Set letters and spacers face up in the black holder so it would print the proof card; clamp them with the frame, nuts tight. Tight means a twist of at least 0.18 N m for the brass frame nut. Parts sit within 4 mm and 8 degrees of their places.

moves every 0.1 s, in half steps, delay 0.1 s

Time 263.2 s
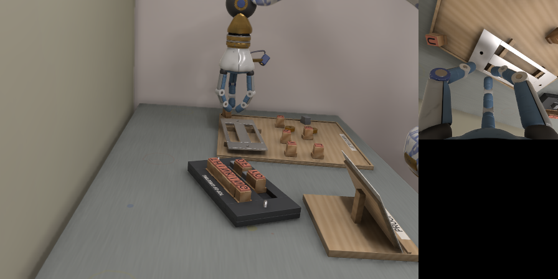C519 R518571530500600499516499401025t500466646i512507647m488507646e594481519

R496504606502458501500
R497506576502468501500
R498506549500480500500
R497504523502490501500
R499504508
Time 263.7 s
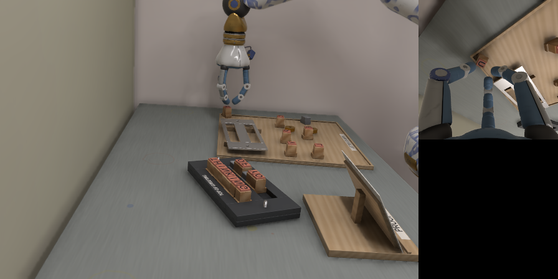C519 R517573549500600500540500408025t500466646i512507647m488507646e593490527

hold
hold
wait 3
R502502501
R502506501
R503514503
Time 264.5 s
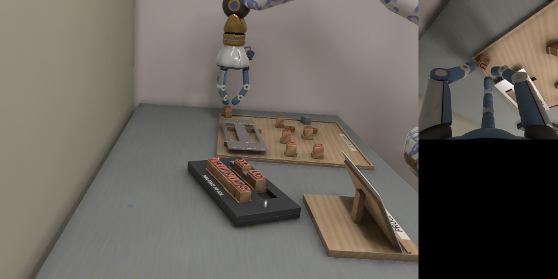C519 R517573549500600501540500409025t500466646i512507647m488507646e593490527

R501524503
R501526503
R500524500
R500518500
R500510500
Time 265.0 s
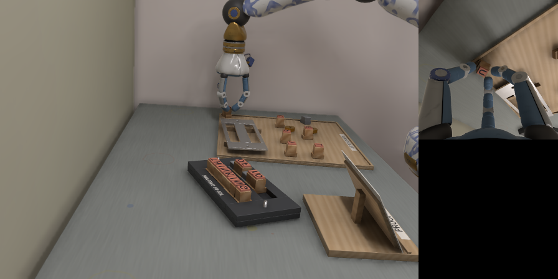C519 R517579549500600500540500409025t500466646i512507647m488507646e592493528

hold
hold
hold
Rt500507501i496498500m503498501
hold
Rt500506500i497498500
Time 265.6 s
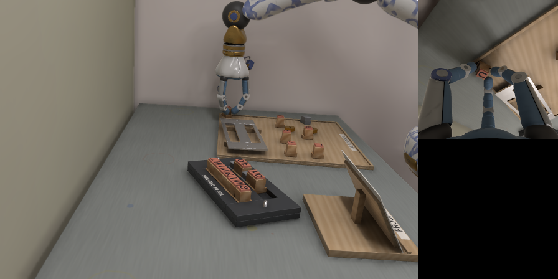C519 R517580550500600501540500409019t500471647i510506647m490506647e592493528

hold
Rt500504498m502499498
Rt500506499i498498499m503498498
Rt500507498i497497498m504498497
Rt500507498i497496498m503497497
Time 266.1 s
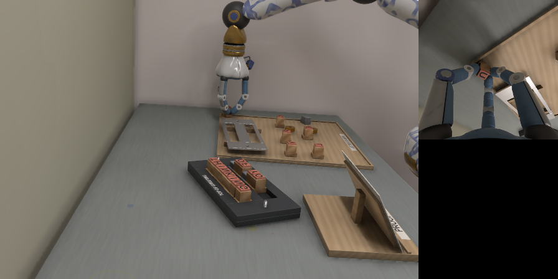C519 R517580550500600500540500409016t500473647i509506647m492506647e592493528

Rt500507497i496495497m503496497
Rt500507497i496494497m502495498
hold
hold
R500494500
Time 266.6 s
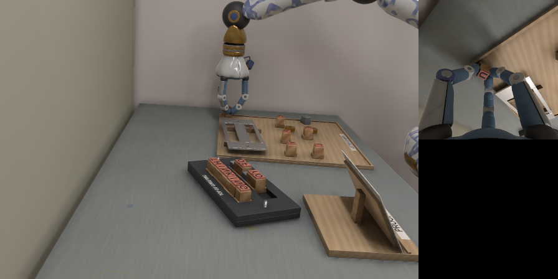C519 R517580550500600500540500409014t500474646i508505647m492505646e592493528

R500486500
R501470498
R501456496
R502452486498506499500
R501458466498512499500
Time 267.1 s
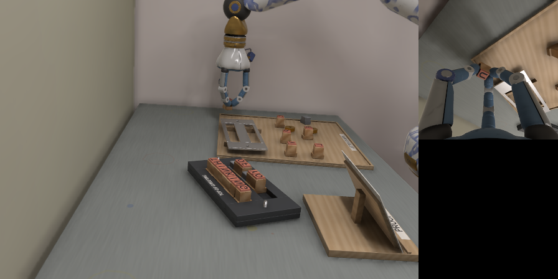C519 R517572548500600500539500408014t500474646i508505647m492505646e594489527

R502476430500524500500
R507490397500536500500
R507496376501544498500
R508498369501548498500
R508500369500548500500
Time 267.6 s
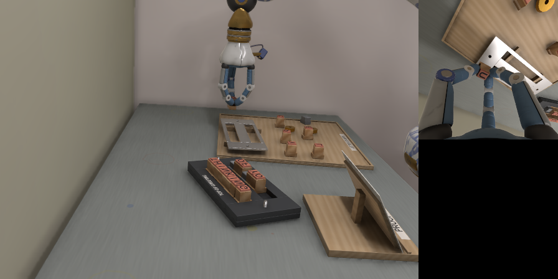C519 R519568522500600501508501400014t500474646i508505647m492505646e595477514

R508500367498548499500
R508498369498548499500
R506498369500548500500
R506498367501548498500
R508500367499548497500
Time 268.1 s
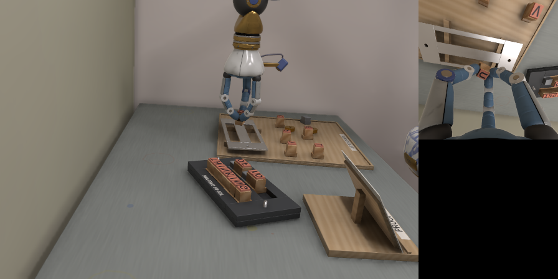C519 R521568486500600501464501407014t500474646i508505647m492505646e594471496

R508500369500548500500
R508500369500548500500
R506500367500548500500
R506500369500548500500
R508500369500548500500
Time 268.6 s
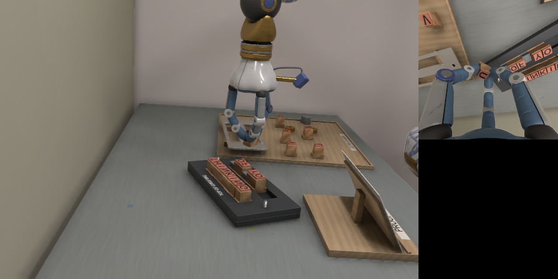C519 R523568451500600501428501431014t500474646i508505647m492505646e593472476

R506500373500546500500
R505500386499542502500
R505502403499536502500
R504502432498526499500
R502504458498516499500
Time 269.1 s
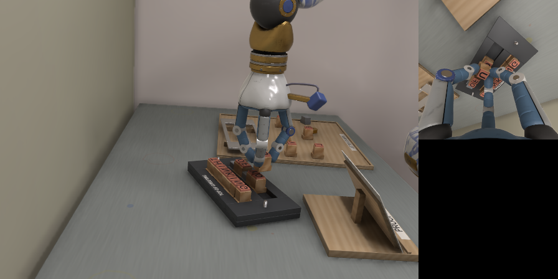C519 R524569423500600501409500460014t500474646i508505647m492505646e592479460

R501504481
R500500494499502502500
R500500500
hold
hold
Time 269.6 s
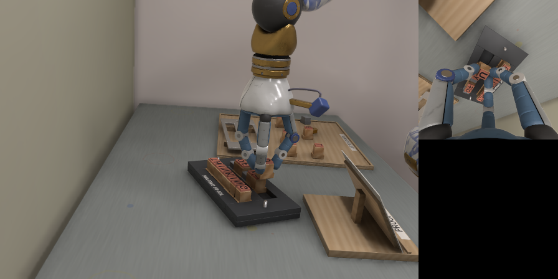C519 R525569421500600500407500463014t500474646i508505647m492505646e592480458

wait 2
R500498500496500499500
R499500502494498500500
R499506502492498499500
R502514501
R499522502496500499500
